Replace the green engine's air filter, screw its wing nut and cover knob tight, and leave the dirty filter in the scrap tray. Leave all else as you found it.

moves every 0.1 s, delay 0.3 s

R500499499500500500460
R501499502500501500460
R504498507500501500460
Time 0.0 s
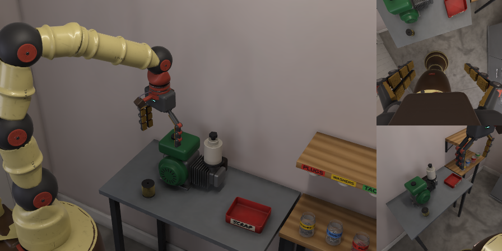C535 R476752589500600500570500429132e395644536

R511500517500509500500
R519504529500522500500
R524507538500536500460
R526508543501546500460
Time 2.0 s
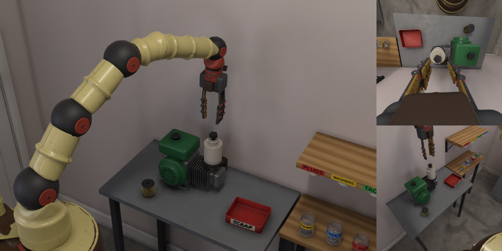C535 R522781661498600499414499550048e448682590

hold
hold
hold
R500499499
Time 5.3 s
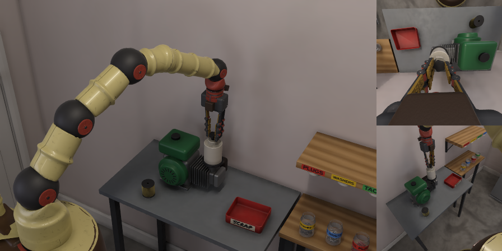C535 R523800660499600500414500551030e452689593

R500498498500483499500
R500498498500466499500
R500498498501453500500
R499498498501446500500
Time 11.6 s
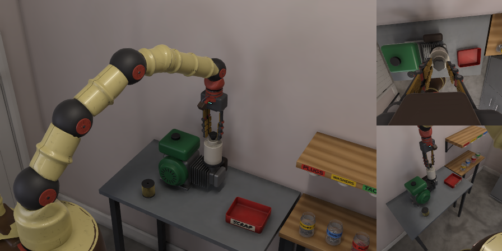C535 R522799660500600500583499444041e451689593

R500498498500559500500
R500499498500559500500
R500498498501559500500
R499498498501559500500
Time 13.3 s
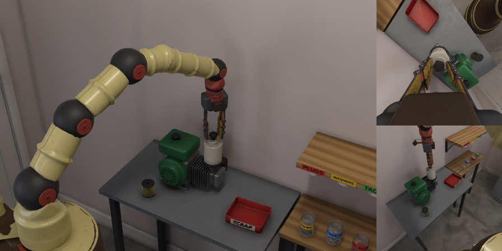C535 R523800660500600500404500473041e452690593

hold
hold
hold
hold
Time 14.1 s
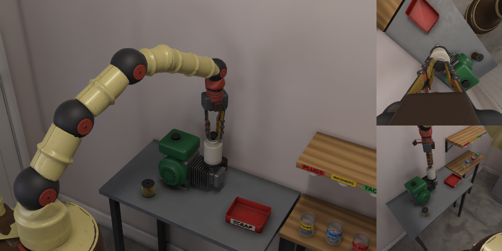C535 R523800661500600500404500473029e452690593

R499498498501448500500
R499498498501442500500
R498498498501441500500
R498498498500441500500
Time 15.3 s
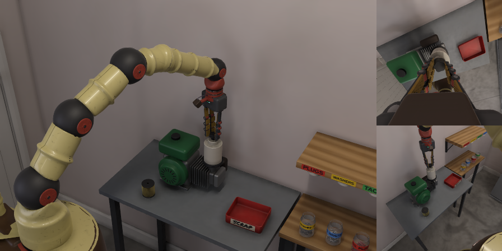C535 R523800661501600500571499430029e451689593

R499498496500441500500
R500498496500440500500
R500498496499440500500
R500498496500441500500
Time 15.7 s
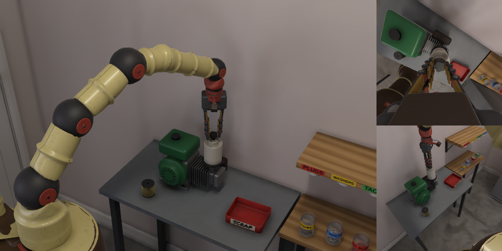C535 R522800661500600500599499510029e451689593

R501498496500441500500
R501498496500440500500
R501498497500440499500
R501498497500444499500
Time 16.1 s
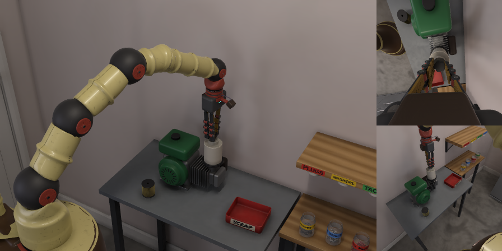C535 R522800661500600501555500583029e451689593

R501498497500452500500
R501498497500466500500
R501498497500484500500
hold
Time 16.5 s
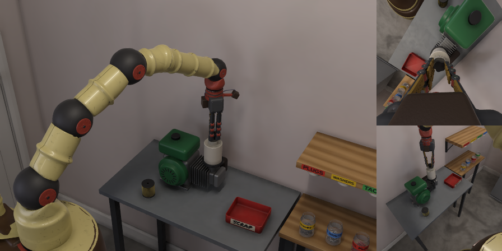C535 R522799661500600500472500596029e452690593

hold
R500498498500500500512
hold
hold
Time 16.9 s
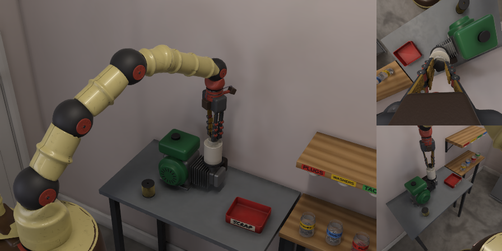C535 R522799661500600500445500583029e452690593

hold
R500498498
hold
R500499498501503500500
R499499498500517500500
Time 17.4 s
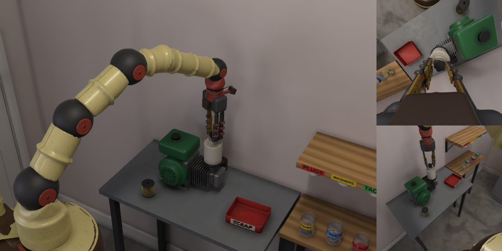C535 R523799660500600500445500583039e452690593

R499498498500533500500
R500498499500547499500
R500498498500555499500
R499498498500558500500
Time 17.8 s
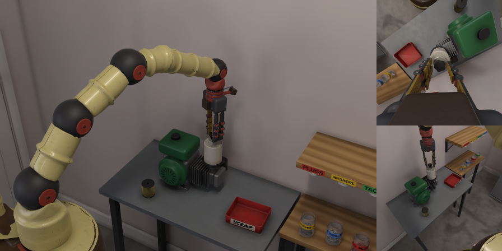C535 R523800660499600500454500589041e452690593

R499498499500559500500
R500499499500559500500
R500499499500559500500
R499498498500559500500
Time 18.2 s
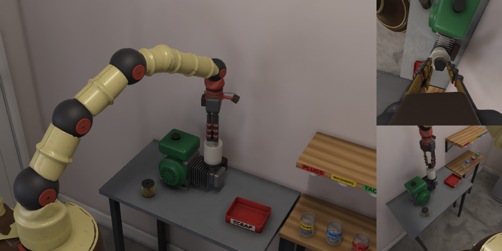C535 R522799660500600500529500596041e451689593

R499498498500558500500
R499498498500558500500
R500498499500559500500
R500499499500559500500
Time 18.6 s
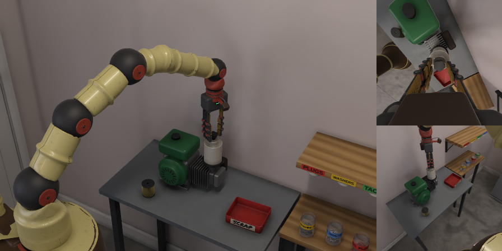C535 R523799660500600500592500538041e451690593

R500499499500559500500
R500499498500559500500
R500498498500559500500
R500498498500558500500
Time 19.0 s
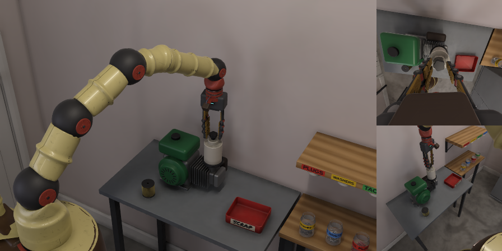C535 R522799661500600500593499463041e451690593

R500498498501558500500
R499498498501559500500
R499498498500559500500
R500498499500559500500
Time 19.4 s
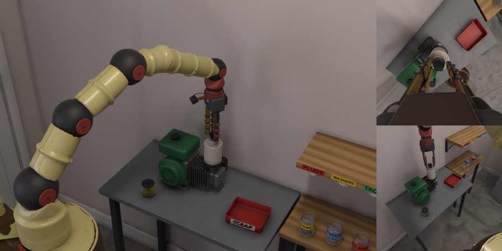C535 R523800661500600499530499405041e452690593

R500498499500557500500
R500498498500551500500
R500498498500542500500
R500498498500525500500
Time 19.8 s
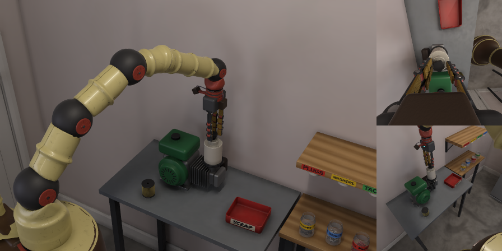C535 R523800660500600500437500422041e451690593

hold
Re505502504
hold
hold
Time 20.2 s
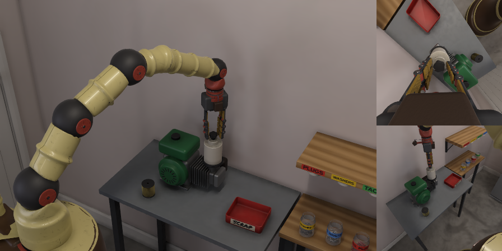C535 R523800660500600500405500470041e452690593

R499498499501500500478
hold
R500498498500500500500
hold
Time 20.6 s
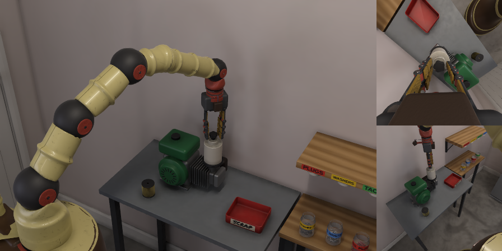C535 R523800660500600499404500473041e452690593

hold
hold
hold
hold
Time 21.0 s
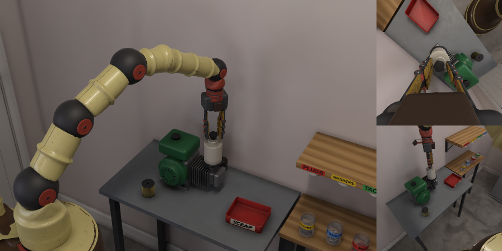C535 R523800660500600500404500473037e452690593

hold
hold
R499498498500497500500
R499498498500483500500
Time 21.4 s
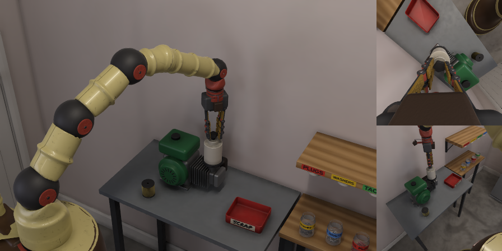C535 R523800660500600500404500473029e452690593

R499498498500466500500
R499498498501453500500
R498498498501445500500
R498498498501441500500
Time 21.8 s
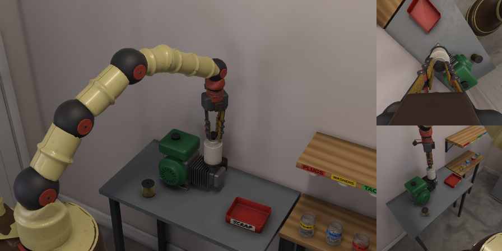C535 R523800660500600500405500468029e452689593

R498498498501441500500
R498498498501441500500
R498498497500441500500
R498498497500440501500
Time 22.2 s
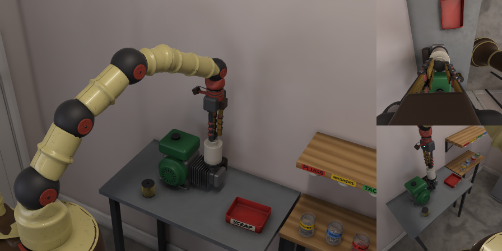C535 R523800661500600500450500414029e452689593

R498498497500440501500
R498498496500441501500
R498498496500441501500
R499498496500441501500
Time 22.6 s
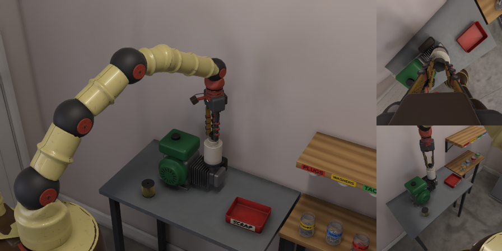C535 R523800661501600500535500406029e451689593

R499497496500441501500
R499497496500440500500
R500497496499440500500
R500497496499441500500
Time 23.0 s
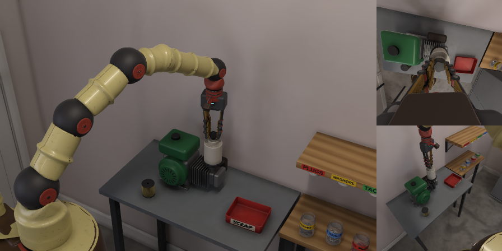C535 R523800661501600500594500467029e451689593

R500498496500441500500
R500498496500441500500
R501498496500441500500
R501498497500441499500
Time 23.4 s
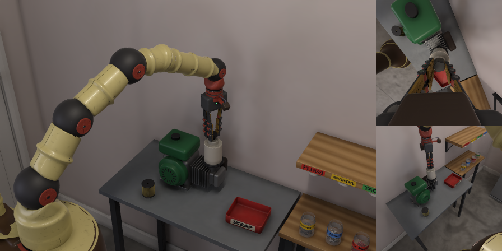C535 R522800661500600500579500561029e451689593

R501498497500442499500
R501498497500448500500
R501498497500457500500
R501498498500475499500
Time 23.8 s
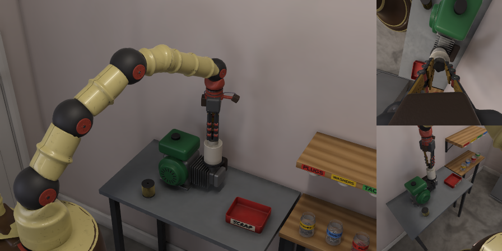C535 R522799661500600500503500600029e451689593

R501498498500491500500
hold
hold
R500498498500500499512
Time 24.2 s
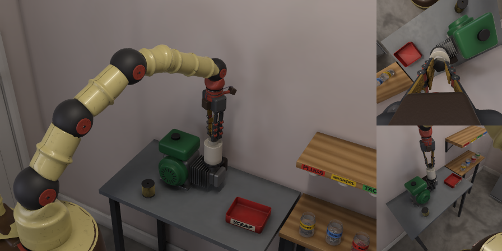C535 R522799661500600500446500584029e452690593

hold
hold
hold
hold
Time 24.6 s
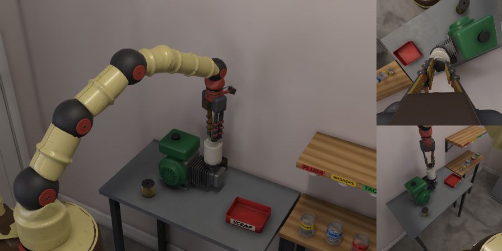C535 R522799661500600500444500583029e452690593

hold
R500498498501503500500
R500498498501517500500
R500498498500534500500
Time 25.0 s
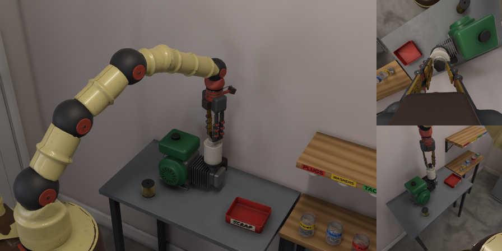C535 R523799660500600500444500583041e451690593

R499498498500547500500
R499499499500555500500
R499499499500558500500
R500498499500559500500
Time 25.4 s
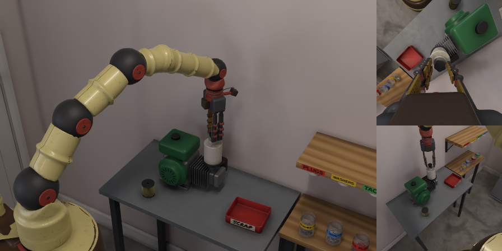C535 R523799660500600500467500594041e451689593

R500498498500559500500
R499498498500559500500
R499499498500559500500
R499498499500559500500
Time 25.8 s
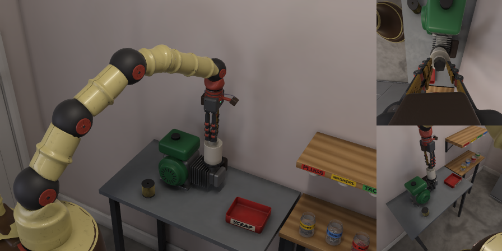C535 R522800660500600500539500592041e451689593

R500498499500558501500
R500498498500558501500
R500499498500559500500
R500499498500559500500
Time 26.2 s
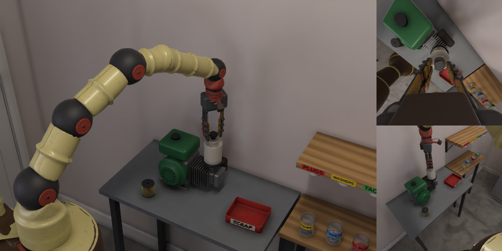C535 R522799660501600500596500528041e451689593

R499498499500559500500
R500498498500559500500
R500498498500558500500
R500499498500558500500
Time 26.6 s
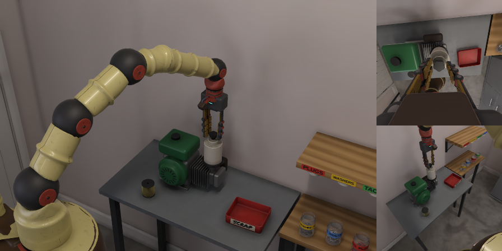C535 R523800661500600500576500435041e451690593

R500499499500559500500
R500498499500559500500
R499498498500559500500
R499498498500558500500
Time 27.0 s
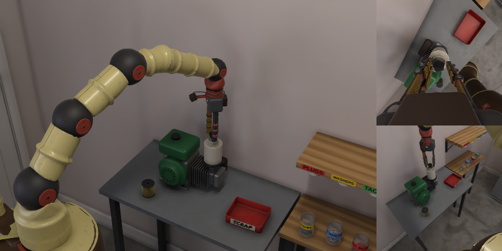C535 R523800660500600500499500400041e451690593

R500498498500551500500
R500498498500542500500
R500498498500525500500
hold
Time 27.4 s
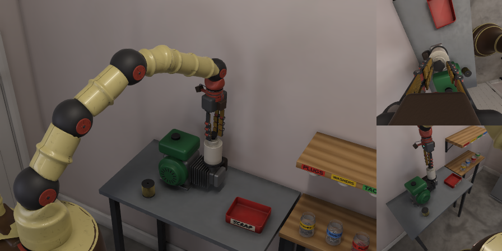C535 R523800661500600500429500430041e452690593

hold
hold
R499499499500500500478
Re505502505
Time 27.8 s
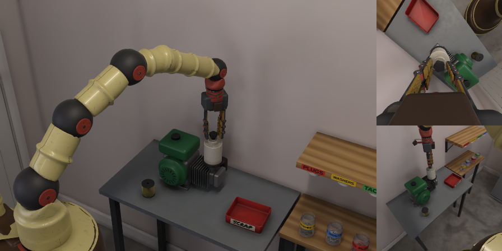C535 R523799660500600500404500473041e452690593

hold
R500498498
hold
hold
hold
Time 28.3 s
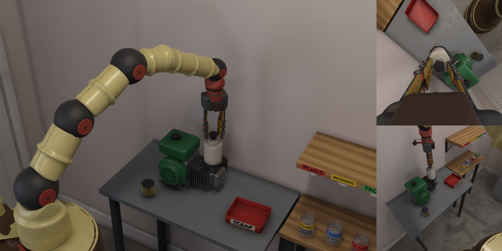C535 R523800661500600500404500473041e452690593

hold
hold
hold
hold
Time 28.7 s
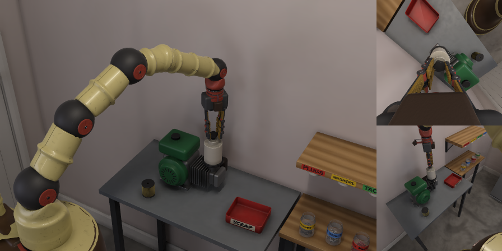C535 R523800661500600500404500473030e452689593

hold
R499498498501490500500
R499498498501474500500
R499498498500459500500
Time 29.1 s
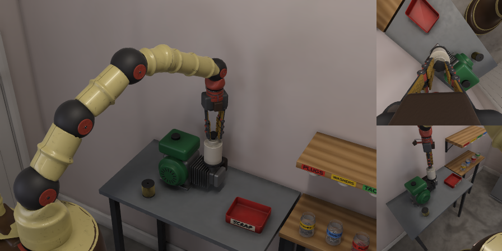C535 R523800661500600500404500473029e452689593

R499498498500448500500
R499498498500442500500
R498498498500441500500
R498498498501441500500
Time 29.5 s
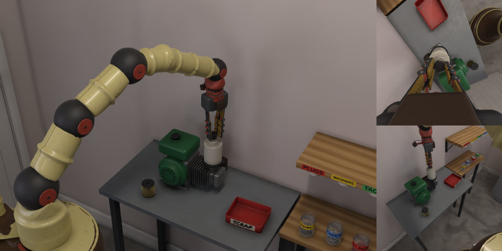C535 R523800661500600500419500442029e452689593

R498498498500440501500
R498498497500440501500
R498498497500441501500
R498498497500441501500
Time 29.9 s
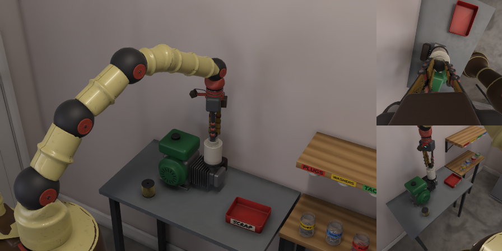C535 R523799661500600500491500400029e451689593

R498498497500440501500
R498498496500440501500
R499498496500441501500
R499498496500441501500
